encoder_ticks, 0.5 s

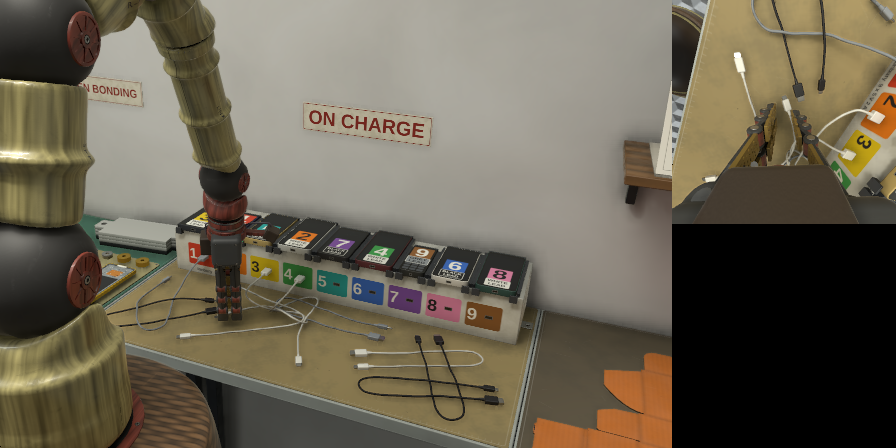R joints 0 15 47 93 10 18 -119, 562 16 34, 14 6 -99, 93 33 15, 24. Torso joints 268. Base. Camera -448 -409 682, 89 20 -40, 23 -97 3
2048,2213,2583,3102,2166,2253,692,24,268,0,0,2048

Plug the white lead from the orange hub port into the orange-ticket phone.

2030,2265,2542,3051,2047,2377,820,24,268,0,0,2048
